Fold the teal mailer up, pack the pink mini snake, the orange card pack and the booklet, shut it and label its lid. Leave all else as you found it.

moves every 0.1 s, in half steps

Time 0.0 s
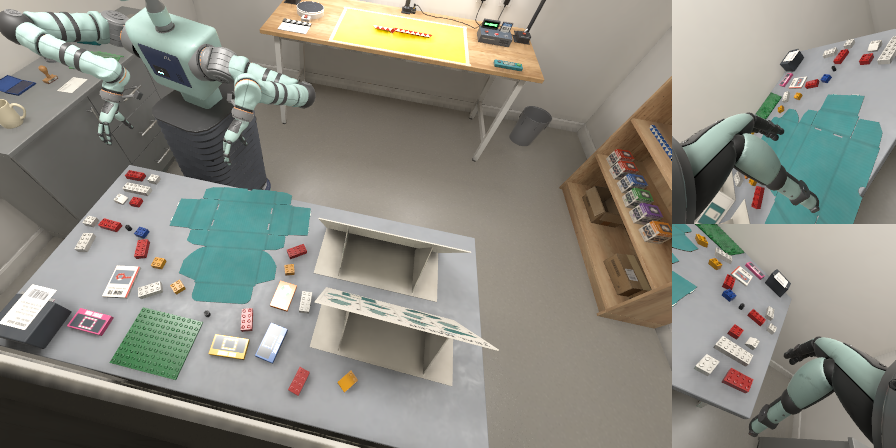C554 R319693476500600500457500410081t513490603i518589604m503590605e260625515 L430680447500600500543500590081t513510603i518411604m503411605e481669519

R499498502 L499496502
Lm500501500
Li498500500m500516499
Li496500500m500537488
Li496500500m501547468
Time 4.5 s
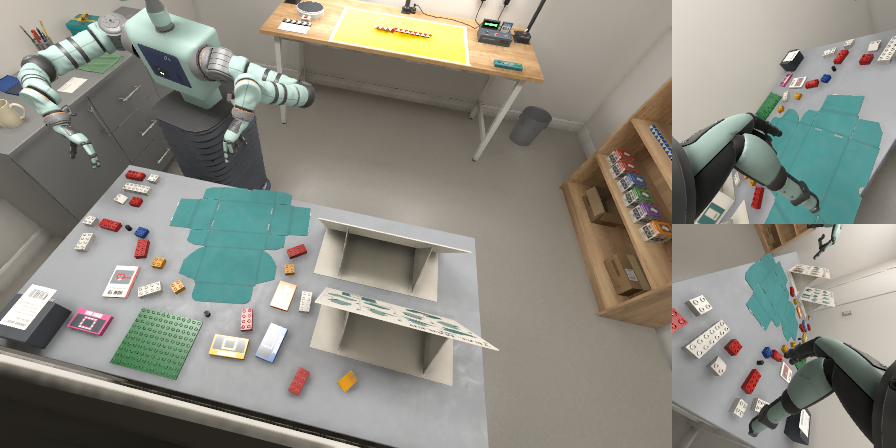C554 R305691440488593465592498462081t513490603i518589604m503590605e247662520 L430680447500600500543500590061t513511603i513411604m505463562e481669519

R461526541547512483500e500530508
R471520539539506484500e500526506
R478512533531502486500e500522506
R482508527524502490500e501518504
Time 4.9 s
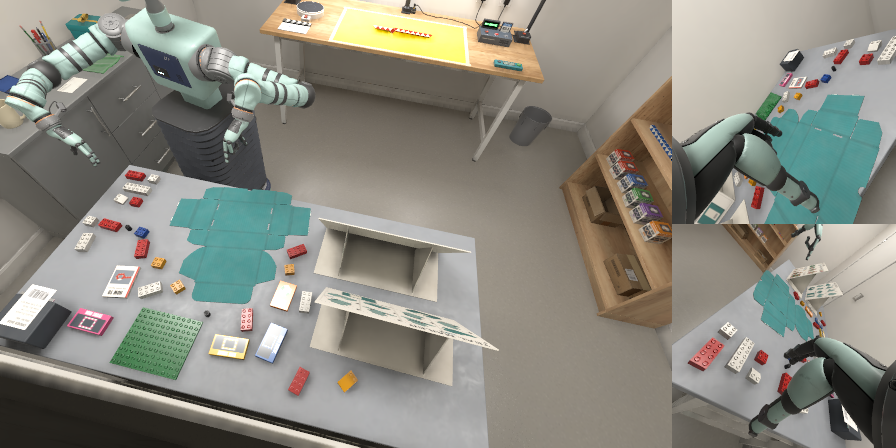C554 R299696448499600493591498458081t513490603i518589604m503590605e247668522 L430680447500600500543500590061t513511603i513411604m505463562e481669519

R487502520516502492500e501510504
R491500513509500496500e502506501
hold
R499498504
R501496502500500500500
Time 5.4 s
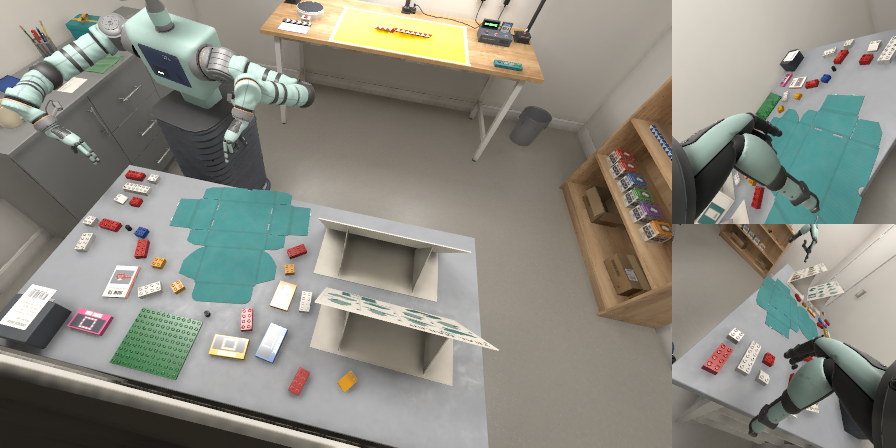C554 R298697451501600499591498458081t513490603i518589604m503590605e247669523 L430680447500600500543500590061t513511603i513411604m505463562e481669519

R499496502
L497498505t500498500i500501500
L466504511498506501500t500493501i500507501
L428512517498512501500t500490499i500511496
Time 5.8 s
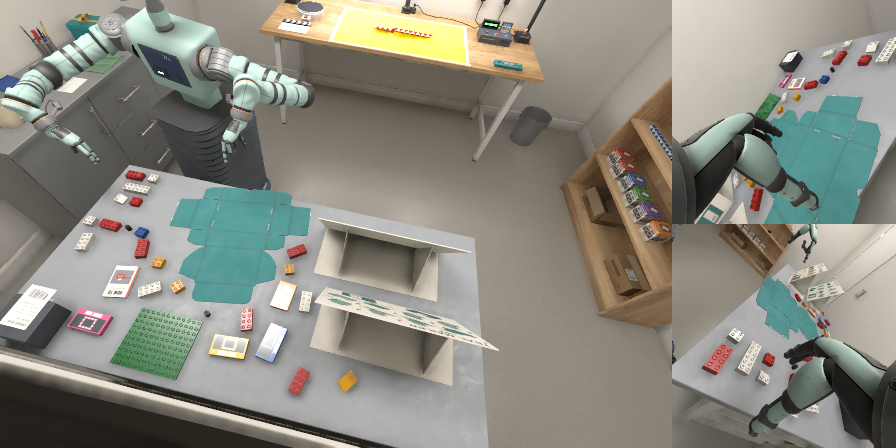C554 R298696451501600499591498458081t513490603i518589604m503590605e247669523 L427681447500600500544500590057t513508604i513414604m505463562e481668518

L408516518498516501500t500488494i500515489
L402518520499518502500t500486487i500513487e489484449
L404516521499518504500t500490488i500506492
L408516520497516505500t500497493i500503496
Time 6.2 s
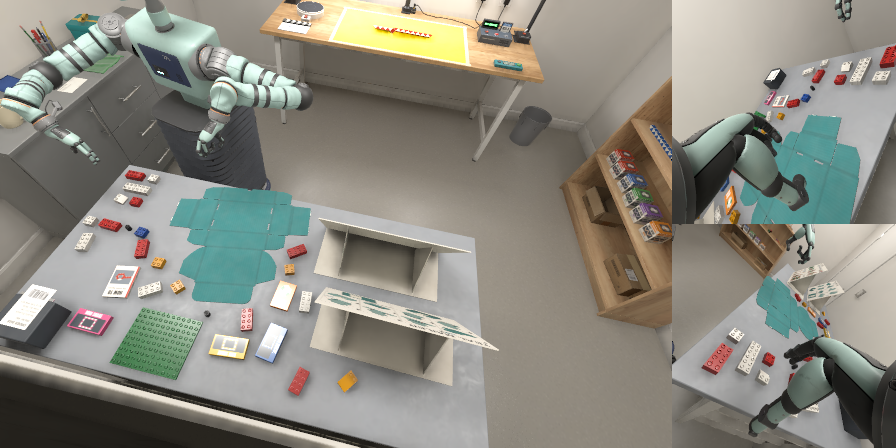C554 R298696450501600499591498457081t513490603i518589604m503590605e247669523 L406685451499600499555501583032t513492594i513431593m505463562e479664508

L408516520497516503500t500498497
R499496504 L410514519497516503500t500497500i500502499e476396440
L412514519499516502500t500500499i500501500e459332445
L410516519499516502500t499498500i500503499e429328440
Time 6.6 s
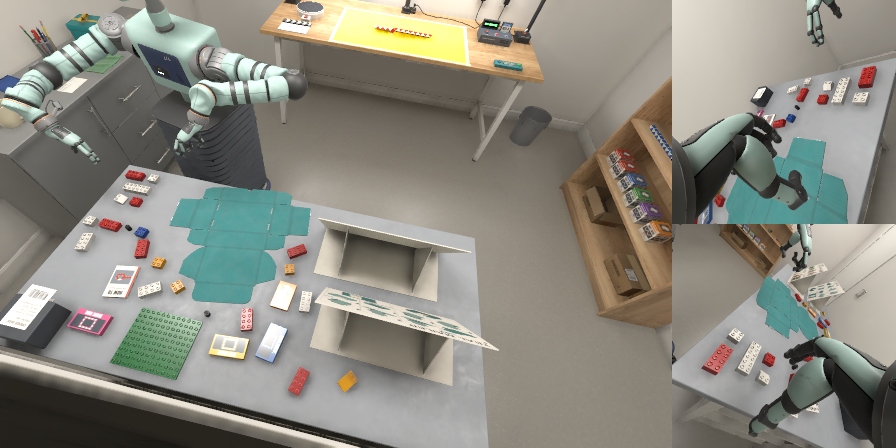C554 R298696451501600499591499458081t513490603i518589604m503590605e246669523 L386689454498600497564503576029t513489591i513433591m505463562e473640495

L408516520499516504500t500493499i501508498m501500497e401356437
L410516519499516504500t500499499i500499500m501500500e387384441
L412516519499516502500m500500501e382416444
R501496504 L410518521499518504500e385448447
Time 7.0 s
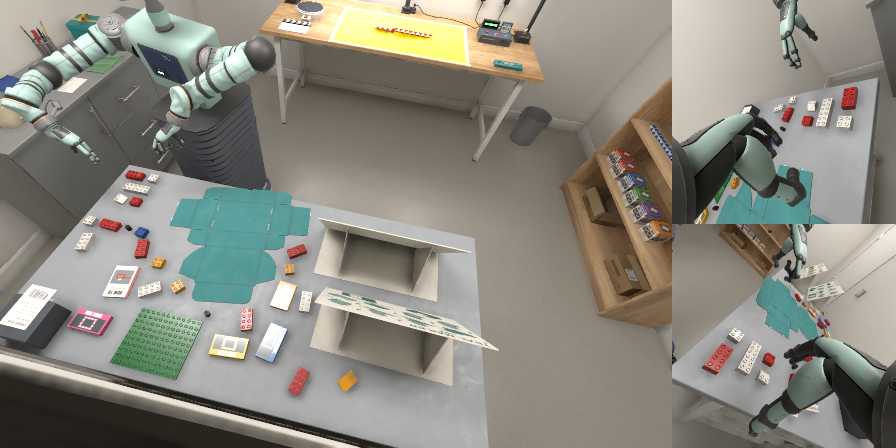C554 R298696451501600499591498458081t513490603i518589604m503590605e246669523 L367694458497600497573504568026t513487590i513434591m505464562e450614482

L410518521499518504500e396478451
L410516521497516505500e409504452
R499496502 L416514518497514505500e420516457
L424512516499514502500e446552452
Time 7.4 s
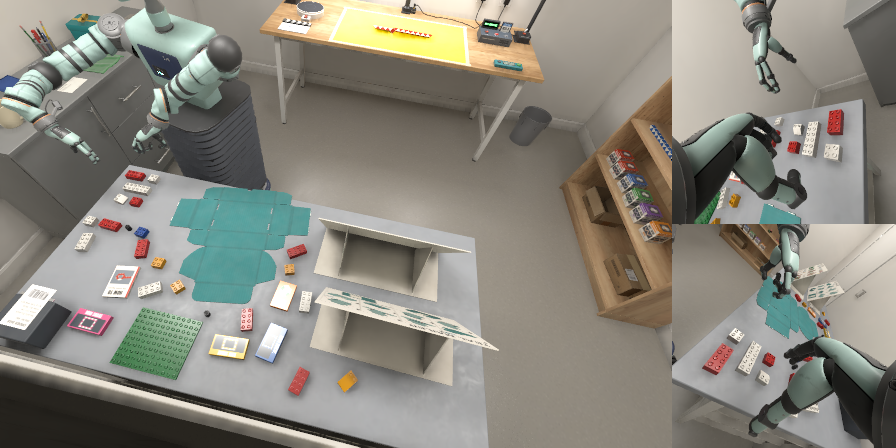C554 R298696451501600499591498458081t513490603i518589604m503590605e246669523 L347698462495600496580507559028t513488590i513432591m505463563e429612472

L436510515499512502500e481586449
L467504509499506504500e498568469
L492498502e508528490
hold
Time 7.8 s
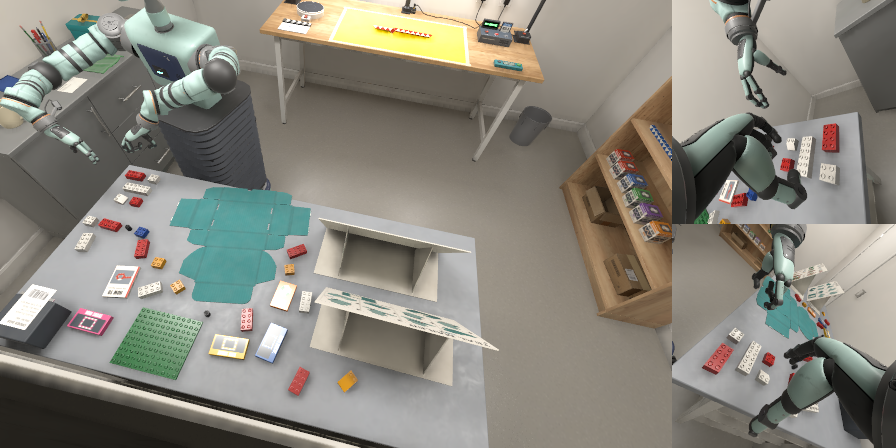C554 R298696451501600499591498458081t513490603i518589604m503590605e246669523 L339700464494600496583508555028t513488590i513432591m505463563e427624465

R501496504
hold
hold
hold
hold
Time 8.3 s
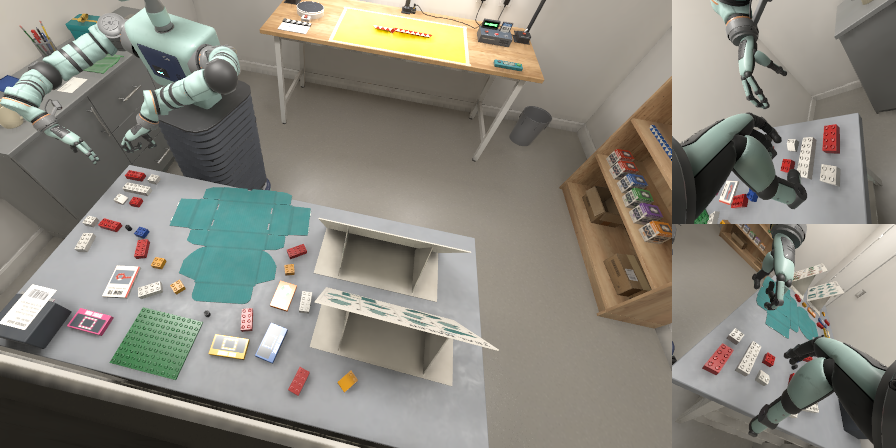C554 R298696451501600499591498458081t513490603i518589604m503590605e246669523 L339700464493600496583508554028t513488590i513432591m505463563e427624465

R501494504 L501496504
L501494504
hold
hold
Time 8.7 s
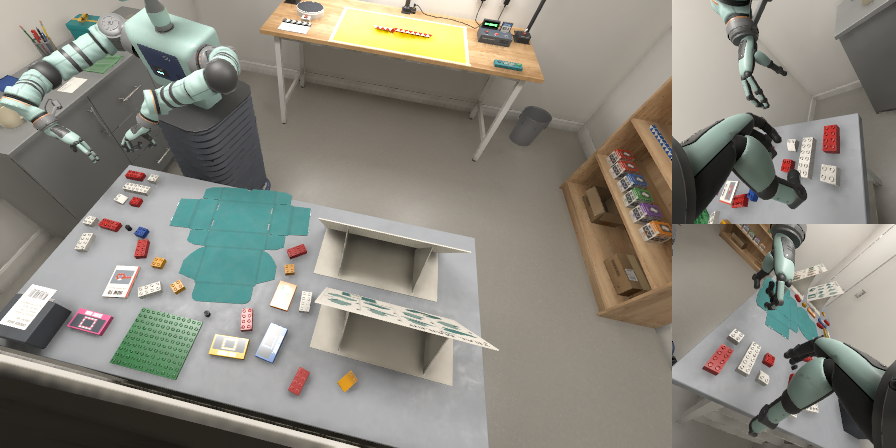C554 R298696451501600499591498458081t513490603i518589604m503590605e246669523 L339699464493600496583508554028t513488590i513432591m505463563e427624465

hold
L502496499
L511494493500498500500
R501496504 L522488482498492501500e517488510
L533482469496488501500e525480516
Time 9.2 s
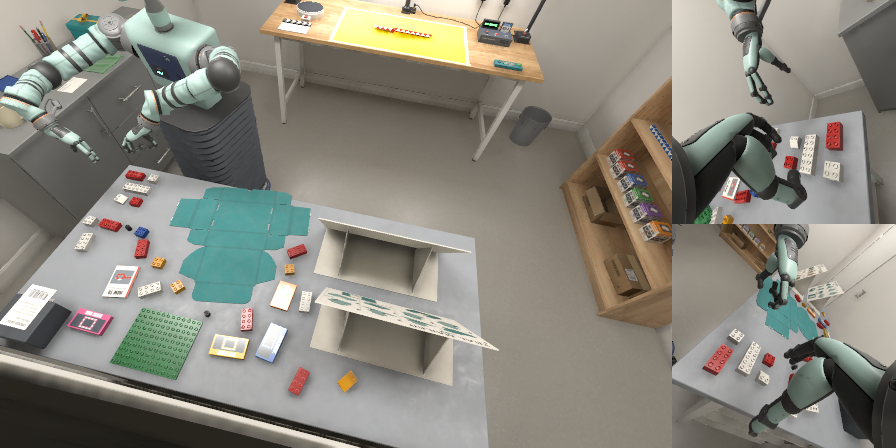C554 R298696451502600499591498458081t513490603i518589604m503590605e246669523 L341698461493600495582509557028t513488590i513432591m505463563e429623467

L547476459496484501500e537478523
L558470452499478502500e549478531
L567464449500474506500e560482538
L576460449501472512500e570488546
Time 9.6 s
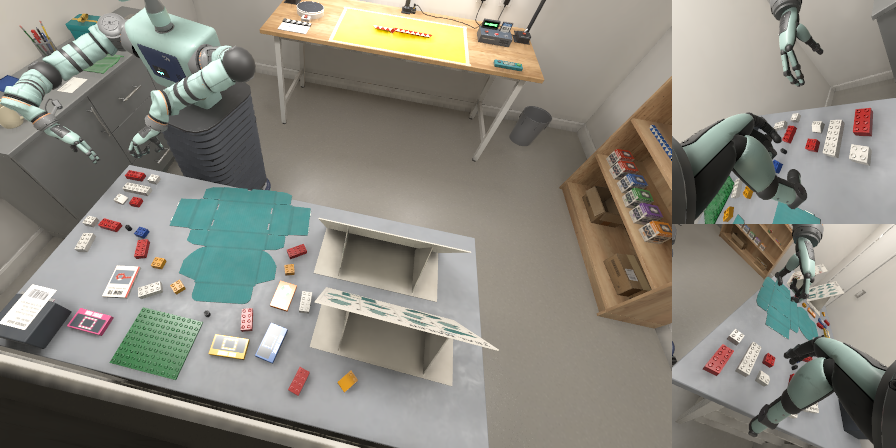C554 R298696451502600499591498457081t513490603i518589604m503590605e246669523 L352694452492599493574511567028t513488590i513432591m505463563e441618474

L580458452505470517500e578498552
L581462460506470523500e583518555
L579468469506474530500e587544558
L569478480501484529500
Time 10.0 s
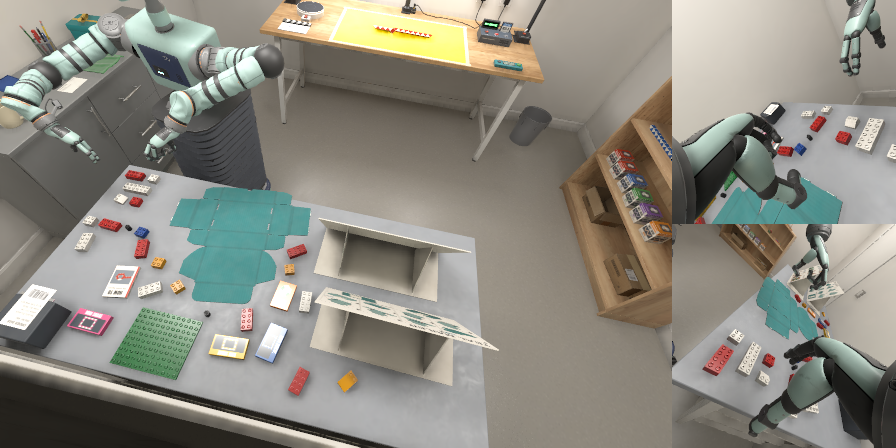C554 R298696451502600499591498458081t513490603i518589604m503590605e246669523 L371685441474596494552520583028t513488590i513432591m505463563e461623487

L555494490494498524500e577598548
L541508498482512517500e563622543
L520518507470522510500e543638536
L502524514463526508500e521644534
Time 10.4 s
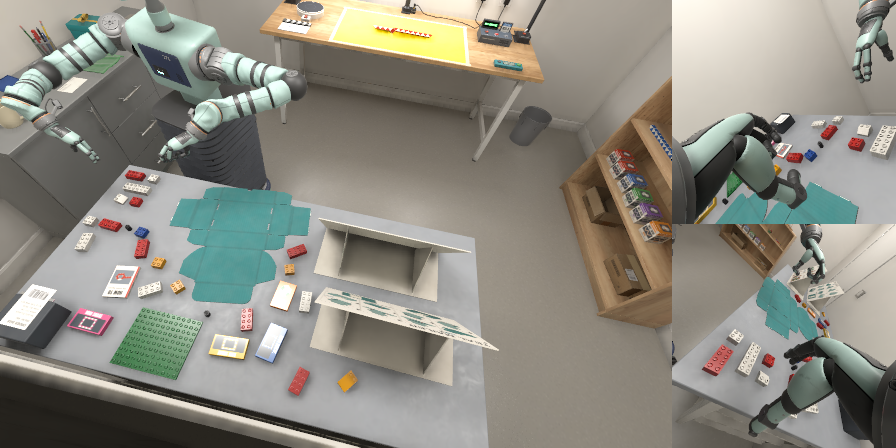C554 R298696451501600499591498458081t513490603i518589604m503590605e246669524 L379686439459590484554538575028t513488590i513432591m505463563e476650497

L480524518458528507500e499656529
L456518522454530508500e475664523
L431510528451530509500e448660514
L404506537457528511500e419654498
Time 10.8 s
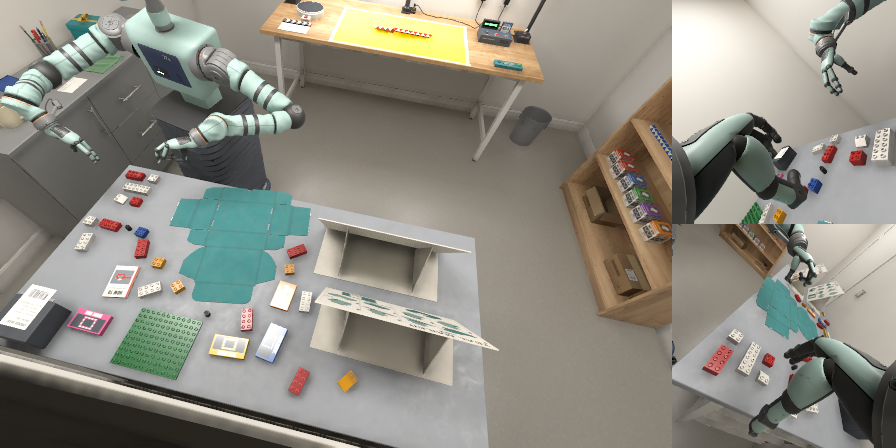C554 R298696451501600499591498458081t513490603i518589604m503590605e246669523 L370691443448578465564562544028t513488590i513432591m505463563e471686503

L371502552478532510500e391630464
L356506565506534498500e384582427
L373516566531530484500e399526405
L405524562542520470500e416486400
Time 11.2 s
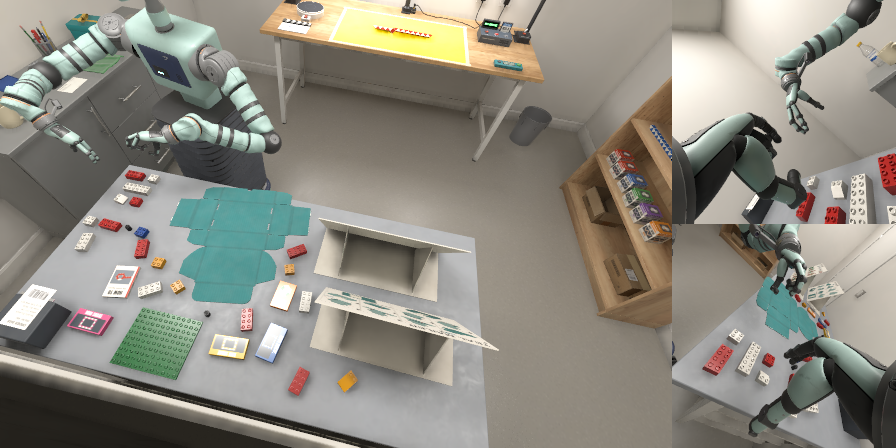C554 R298696451501600499591498457081t513490603i518589604m503590605e246669523 L341693456442578479573562529028t513488590i513432591m505463563e447705490

L435528552539510461500e427466403
L458526538530500457500e436456413
L474520526520494460500e443452424
L483514515511490464500e448452437
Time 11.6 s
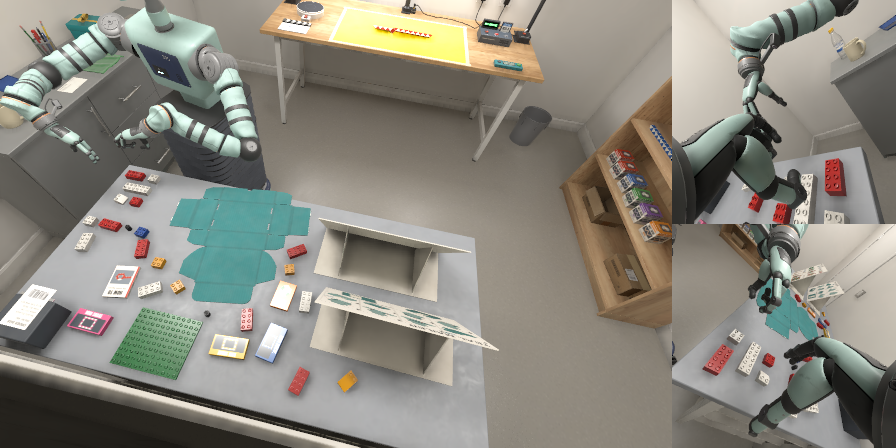C554 R298696451501600499591498458081t513490603i518589604m503590605e246669524 L330700466467595500587530538028t513488590i513432591m505463563e432697471

L491510506504488468500e453454448
L496502501499486473500e460458459
L499500498497488480500
L499498498494490485500e476472479
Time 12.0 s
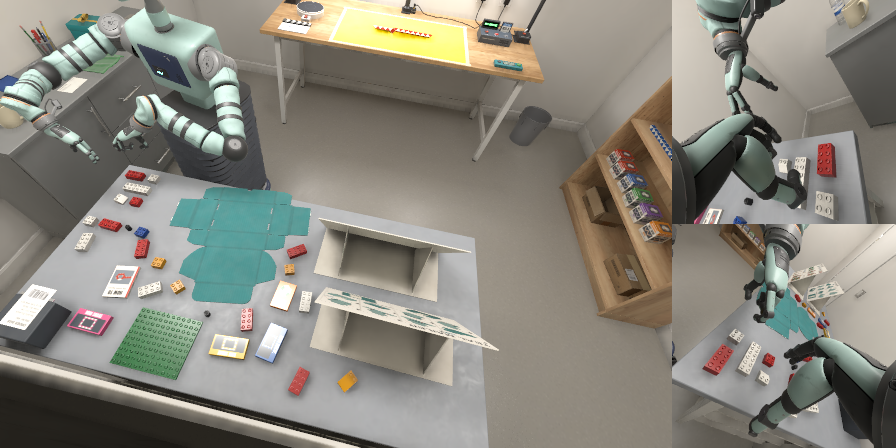C554 R298696451501600499591498457081t513490603i518589604m503590605e246669523 L329702466487599498588512547028t513488590i513432591m505463563e423689462

L499496498495492489500
hold
hold
hold
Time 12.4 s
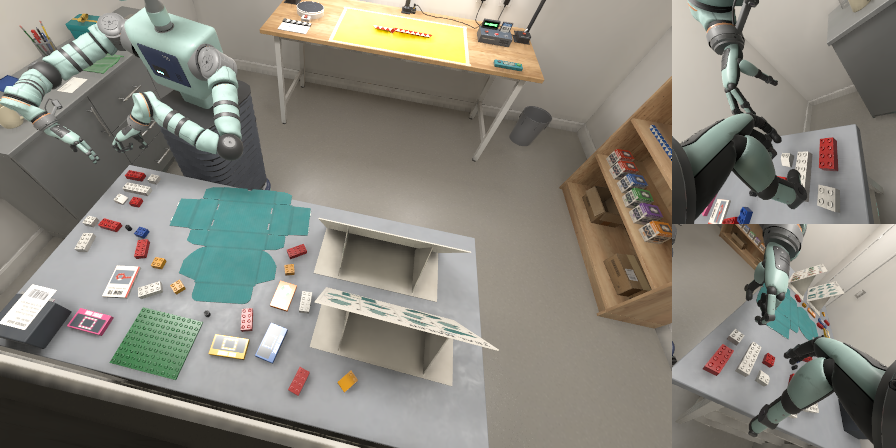C554 R298696451502600499591498458081t513490603i518589604m503590605e246669524 L330702465492600496586509549028t513488590i513432591m505463563e421686460

B500501501
B500507506
B500518514
B501530524
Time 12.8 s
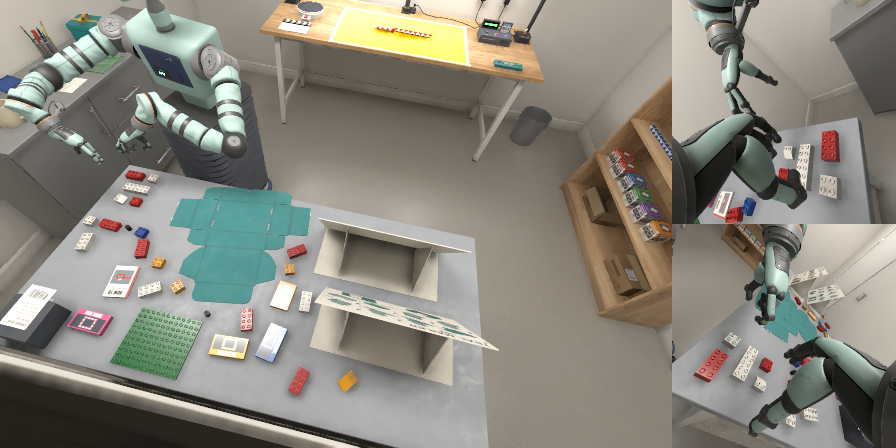C554 R305696448502600499592497460081t513490603i518589604m503590605e250669520 L336702463493600495585508552028t513488590i513432591m505463563e426686460

B501541533
B500550539
B499557544
B499561548
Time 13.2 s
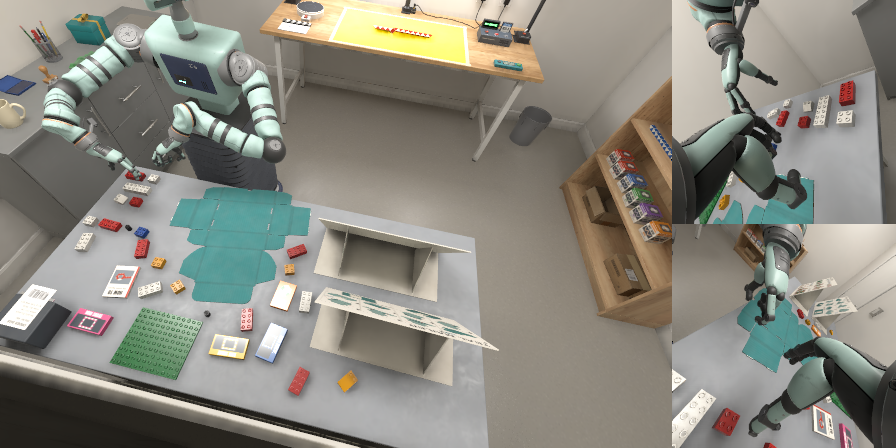C554 R338696434502600500596498470081t513490603i518589604m503590605e277669498 L367702452493600495579509561028t513488590i513432591m505463563e458686460

B499562551
B500562550
B500559547
B500554543
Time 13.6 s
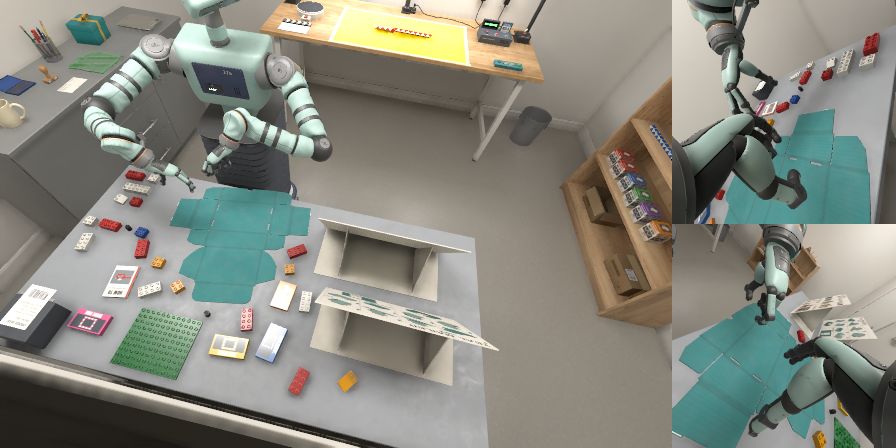C554 R389696420501600500599499487081t513490603i518589604m503590605e313669476 L415702443494600494567509573028t513488590i513432591m505463563e499686465

B500546538
B500537530
B500527521
B500515512
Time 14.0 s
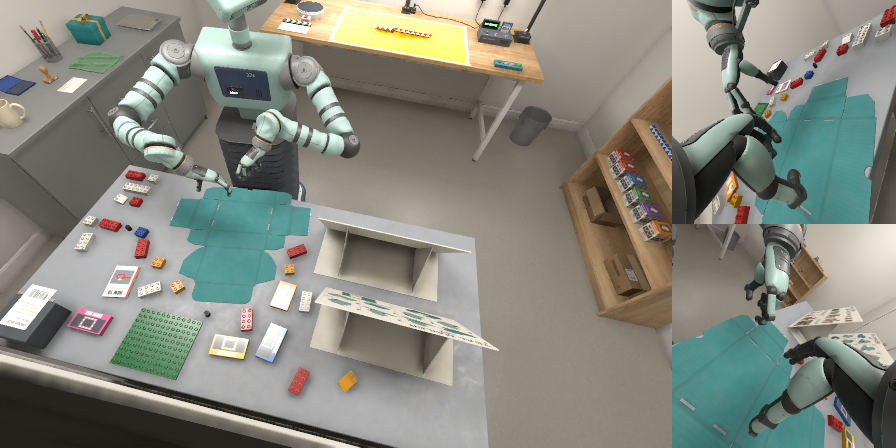C554 R415696417501600500600499495081t513490603i518589604m503590605e337669465 L439702442494600493561509579028t513488590i513432591m505463563e523686472

hold
hold
hold
hold
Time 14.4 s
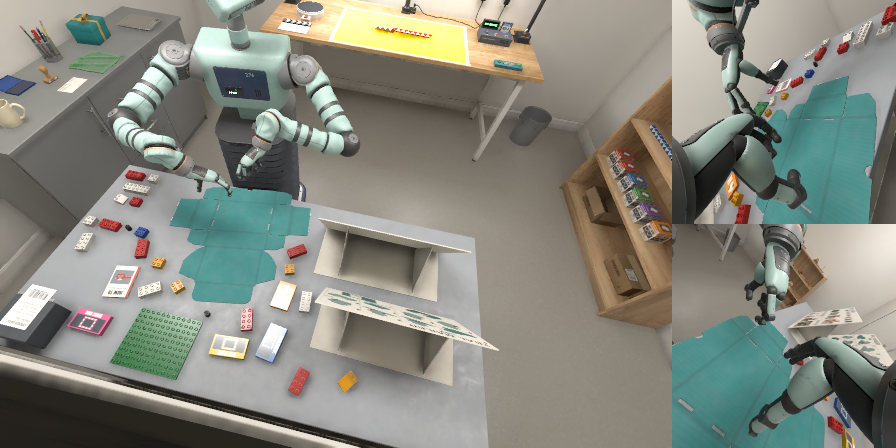C554 R414696417502600500600498496081t513490603i518589604m503590605e339669464 L438702442495600493561509579028t513488590i513432591m505463563e525686472

hold
hold
hold
hold
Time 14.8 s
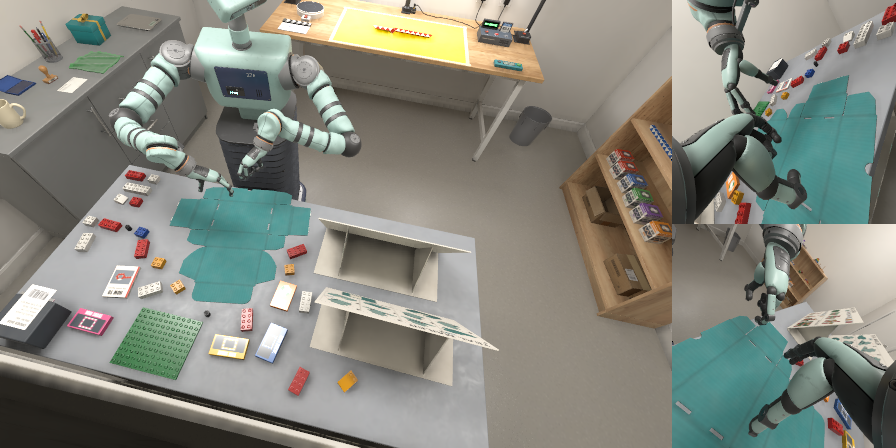C554 R415696417502600500600498496081t513490603i518589604m503590605e340669464 L439702442494600493561509579028t513488590i513432591m505463563e525686473

R498534499 L493512512496488501500
R500570494 L489528521494478502500
R502580493 L488534526492474502500
R502580493 L488534526492472502500
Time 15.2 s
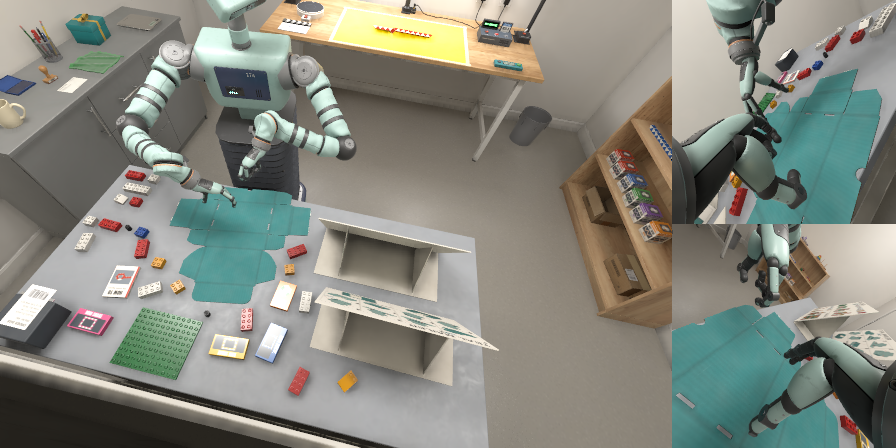C554 R415711415502600500600498496081t513490603i518589604m503590605e341676466 L437709446494599488547513587028t513488590i513432591m505463563e522692474

R502580493 L488532526492474502500
R502578493 L488532524492474502500
R501568496 L488532524494474502500
R499556498 L488532524494474502500
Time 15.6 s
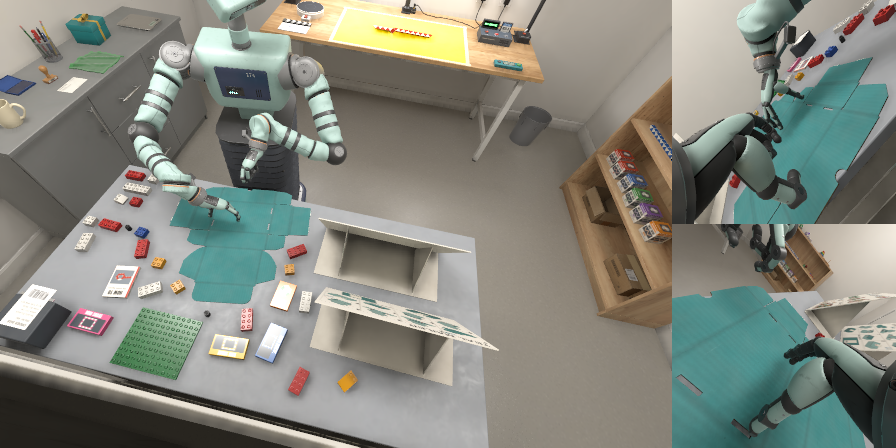C554 R416728414502600500600498496081t513490603i518589604m503590605e345685468 L434717451496598482528519594028t513488590i513432591m505463563e514702479

R500540500 L488532526492474502500
R501528502 L488532526492474502500
R501522502 L488532524492474502500
R501520502 L490532523492474502500
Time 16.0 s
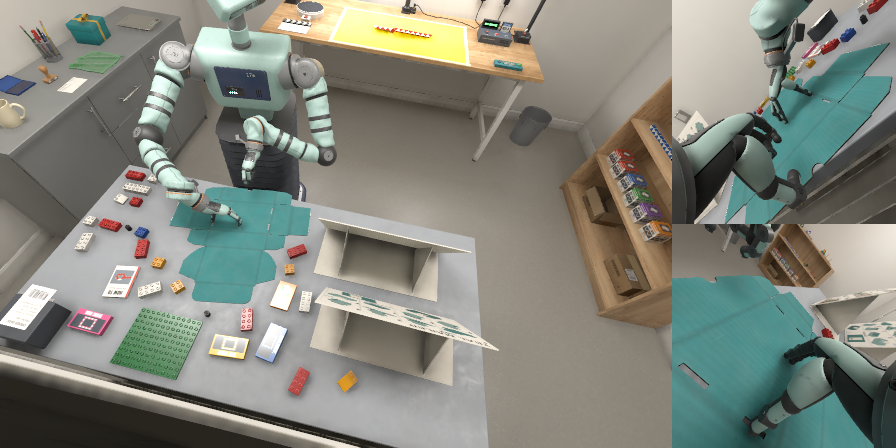C554 R416734413502600500600498496081t513489603i518589604m504589605e347688469 L432724456498597476508524597028t513488590i513432591m505463563e505714488

R499516502 L494518516
L499504504498496501500
hold
hold
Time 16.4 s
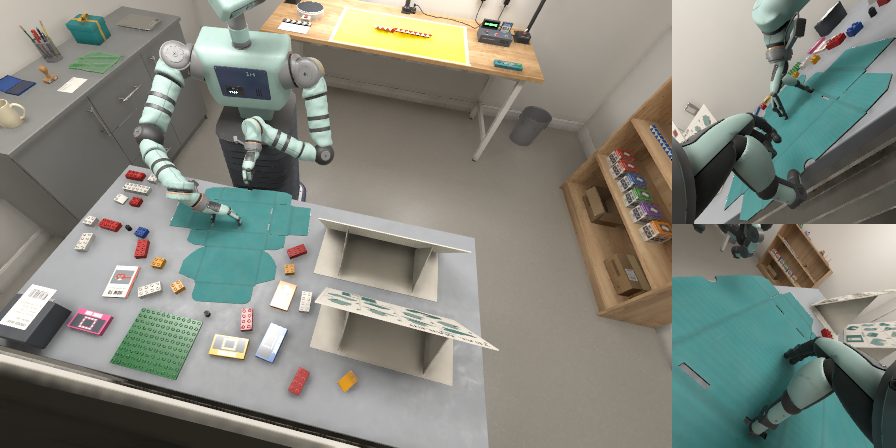C554 R416734414503600499600497495081t512489603i518589604m504589604e348689470 L431726457499597474504526596028t513488590i513432591m505463563e502717491

Rm500500502 L499498498
R499512502501498504500t501501500
R493514506 L500504500498500501500
R486516510 L502516501492500500500e515488488
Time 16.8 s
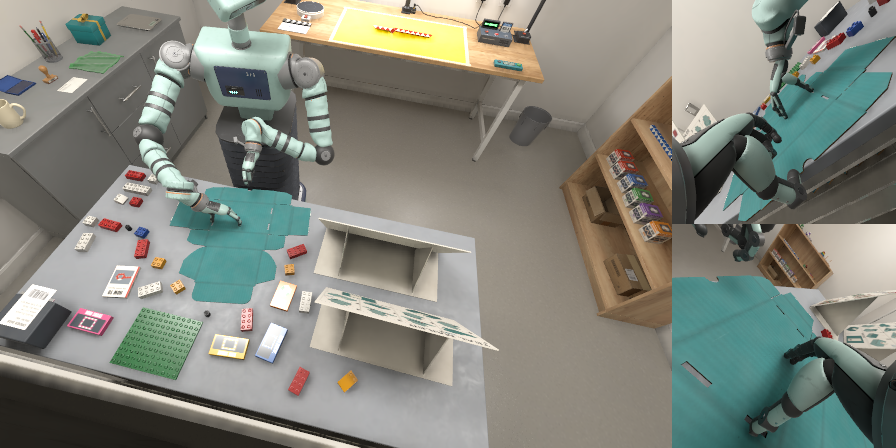C554 R415734414503600499600497496081t511491603i518589604m502591605e347689470 L431727457499596472504528596028t513488590i513432591m505463563e503716491

R475518517 L503524503488500501500e521484484
R466518521 L501526504488500501500
R461518525t504497500m503496502 L497526505487500499500
R459518525t506496500m503495502 L497526503485500500500
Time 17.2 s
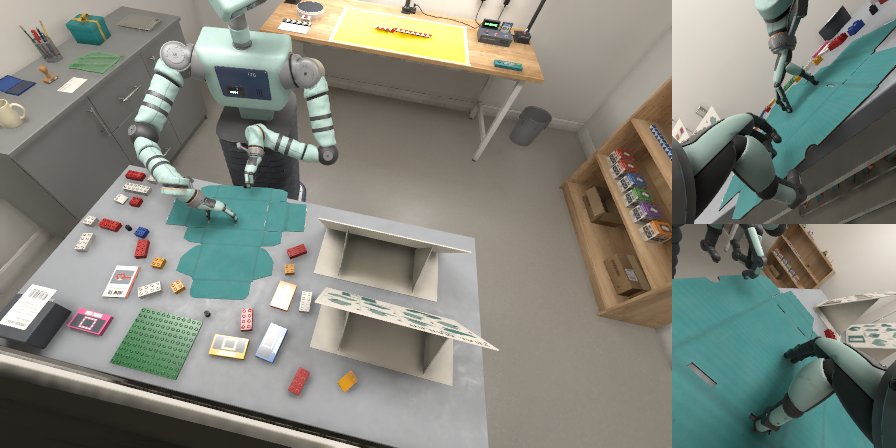C554 R410734418502600499600498496081t509493604i518589604m502594605e341690472 L432733457499593462503538593028t513488590i513432591m505463563e506714489

R468518519t506495499m503494502 L499520502490500501500
R482518511t507494498m502493501
Rt508494498m502492501
Rt508493498m502492501
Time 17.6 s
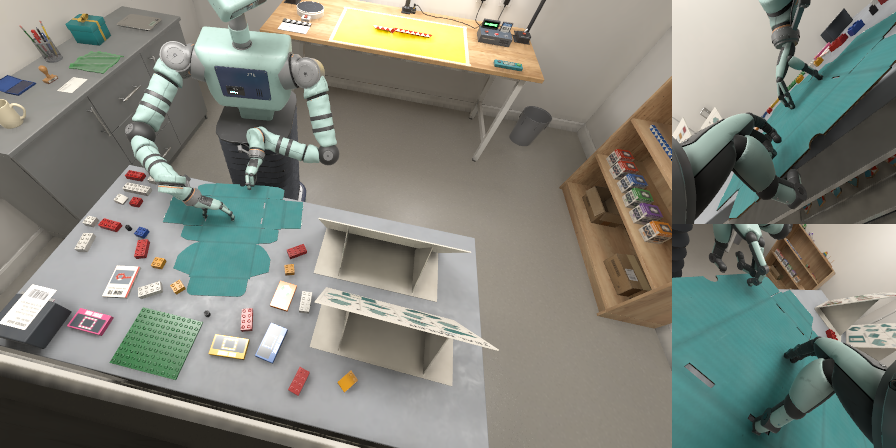C554 R408734419502600499600498496081t510492603i518589604m504593604e338690474 L432735457499591460503540591028t513488590i513432591m505463563e507714489

Rt509494498m501491502
Rt508494498m501491502
Rt507497498
Rm501489503 L498498499
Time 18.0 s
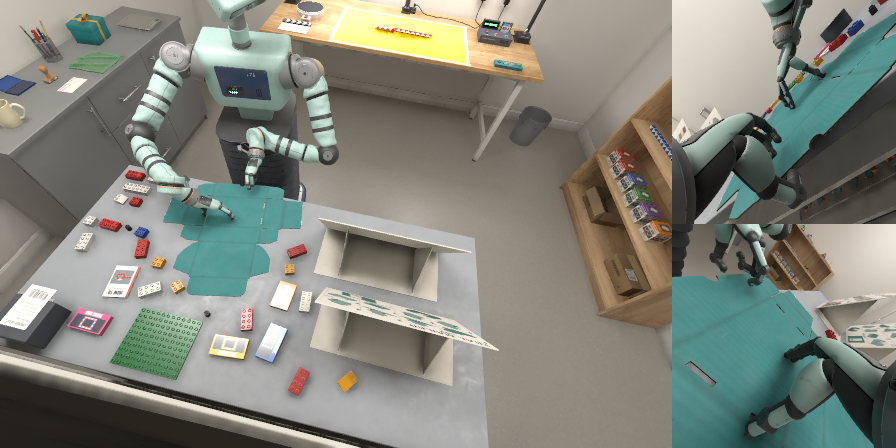C554 R407734419503600499600497496081t517486601i518589604m504594604e338690475 L432735457499592460503540591028t513488590i513432591m505463563e507714489

Rt503501500m501488503 L498498499
Rt503502501m501487503
Rt500504501m501486503
Rt503505501m501485503
Rt501506502m501484503 L498500501
Rt500508502m501483503 L495508497496498501500
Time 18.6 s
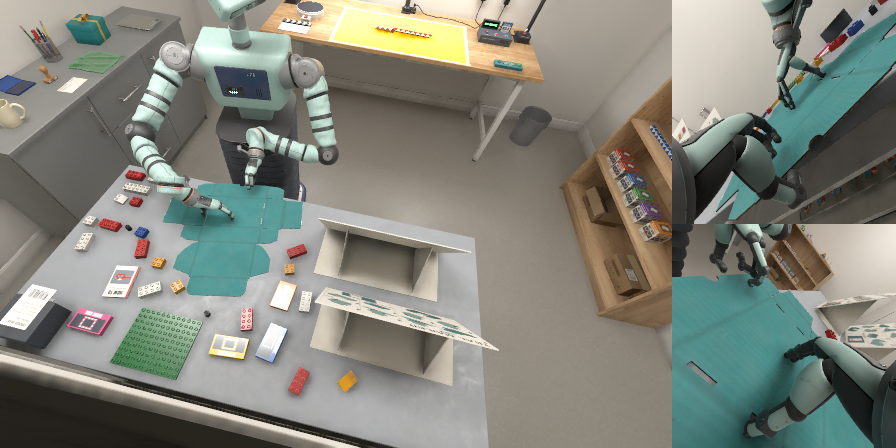C554 R407734419503600499600497496081t517486601i518589604m504594604e338690475 L432736457499592460503540591028t513488590i513432591m505463563e507714489

Rt499509502m501482503 L494514493494496500500
Rt500510503m501481503 L497510488496496499500
Rt500509502m501481503 L498504484
Rt502508502 L499494482e500490484
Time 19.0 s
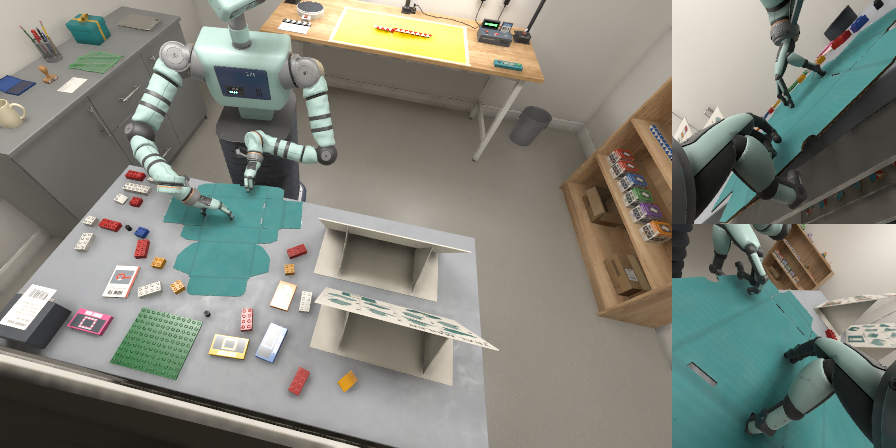C554 R407734419503600499600497496081t517488602i518589604m504591605e338690474 L431738455500590457501543590028t513488590i513432591m505463563e505714488

Rm501482503 L500486485e500490484
Rt501507501m501483502 L499478488504500501500e499494490
Rt499507501 L499472490508500500500e498496494
Rt498506501 L500464484515500500500e494496493
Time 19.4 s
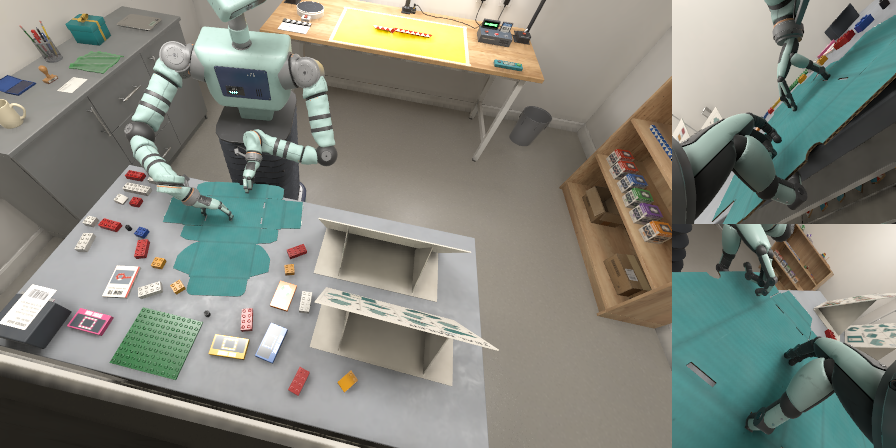C554 R407734419503600499600497496081t518491603i518589604m503587605e338690474 L431734452500591460501540591029t513489591i513432591m505463563e505712486

Rt498505501m501487502 L500458475520500499500e491496490
Rm501489502 L500458467522500498500e486494485
Rt498504500m501491502 L500460459521500501500e482490480
Rt497504500m501493502 L498466451519500501500t499499499e485484475
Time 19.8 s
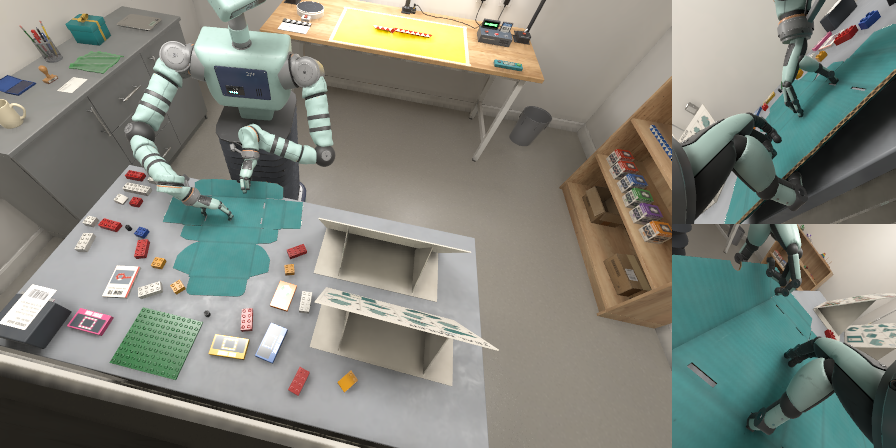C554 R407734419503600499600496496081t517491603i518589604m503584606e337690475 L431726446500597474501526597029t513490591i513432591m505463563e503711483

Rm501494502 L498474447515500500500t499498499e489478472
Rt497503501m502495502 L500484444510500499500e496474468
Rt496503501m502495502 L500494446e500472469
Rm502496502 L501502450e504474474
